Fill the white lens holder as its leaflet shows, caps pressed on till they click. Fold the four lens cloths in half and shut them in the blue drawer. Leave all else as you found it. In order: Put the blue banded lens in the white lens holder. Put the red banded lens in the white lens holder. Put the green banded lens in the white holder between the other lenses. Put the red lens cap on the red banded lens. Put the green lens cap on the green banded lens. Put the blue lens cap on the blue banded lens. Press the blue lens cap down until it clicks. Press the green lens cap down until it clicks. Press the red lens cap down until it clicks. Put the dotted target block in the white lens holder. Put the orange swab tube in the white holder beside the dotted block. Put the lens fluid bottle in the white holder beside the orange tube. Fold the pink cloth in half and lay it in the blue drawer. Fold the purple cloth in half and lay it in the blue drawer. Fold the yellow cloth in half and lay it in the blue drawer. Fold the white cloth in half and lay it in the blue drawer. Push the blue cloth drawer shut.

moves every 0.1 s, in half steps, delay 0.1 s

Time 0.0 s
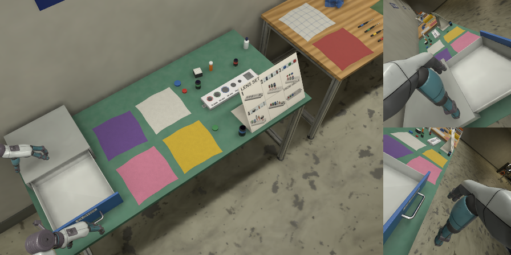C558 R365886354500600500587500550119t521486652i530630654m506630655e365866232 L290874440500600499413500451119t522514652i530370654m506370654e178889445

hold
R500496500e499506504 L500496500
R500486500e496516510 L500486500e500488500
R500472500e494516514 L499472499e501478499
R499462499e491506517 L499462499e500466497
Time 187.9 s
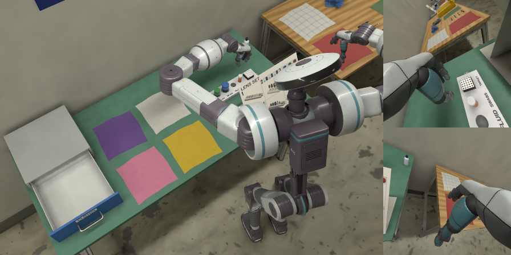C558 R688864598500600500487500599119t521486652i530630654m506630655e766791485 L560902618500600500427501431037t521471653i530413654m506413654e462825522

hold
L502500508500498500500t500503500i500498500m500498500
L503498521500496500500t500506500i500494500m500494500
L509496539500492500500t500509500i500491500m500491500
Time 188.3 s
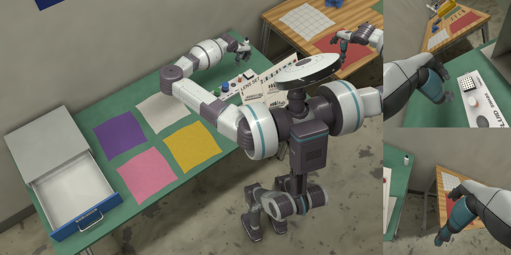C558 R688864598500600500487500599119t521486652i530630654m506630655e766791485 L560902619501600500428501431040t521472653i530412654m506412654e462825522

L511496557500488500500t500508500i500492500m500492500e534494533
L516496572500484500500
L517496582500482500500
L520496584502482501500
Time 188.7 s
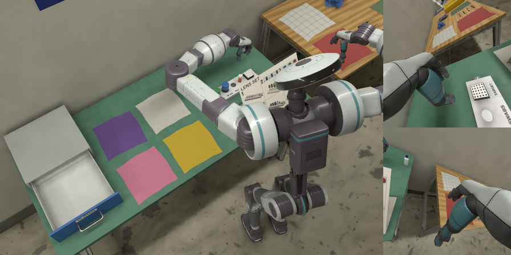C558 R688864598500600500487500599119t521486652i530630654m506630655e766791485 L563901631501600499434500424057t521480653i530403654m506403654e469825528

L519496586502482501500e562496548
L520498584502482501500e565494546
L522500585502480501500
L522500585502480501500
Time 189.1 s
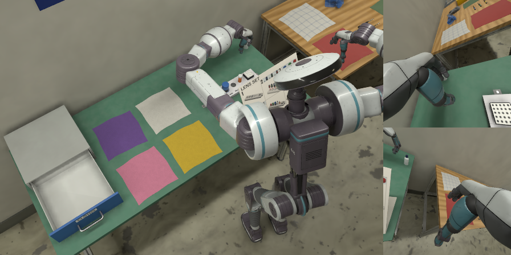C558 R688864598500600500487500599119t521486652i530630654m506630655e766791485 L567901649501600499445499417058t521481653i530403654m506403654e482825538

L522504585502482501500
L522504585503482502500
L523504583503482502500e589504540
L523504576503484502500e586504536
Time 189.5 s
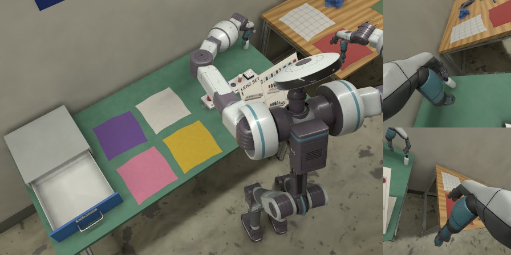C558 R688864598500600500487500599119t521486652i530630654m506630655e766791485 L571902666500600498456499410058t521481653i530403654m506403654e498827547

L519504567504486500500e581506530
L513506546503490499500
L507500530502494501500
L503502514
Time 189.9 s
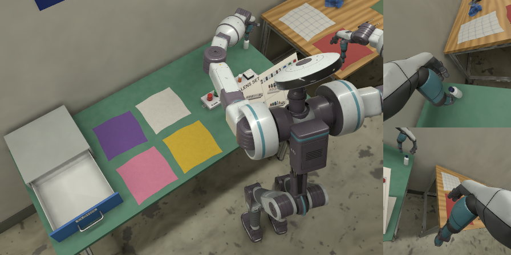C558 R688864598500600500487500599119t521486652i530630654m506630655e766791485 L575902679501600499464499407058t521481653i530403654m506403654e515828553

hold
hold
hold
L497506501503500499500
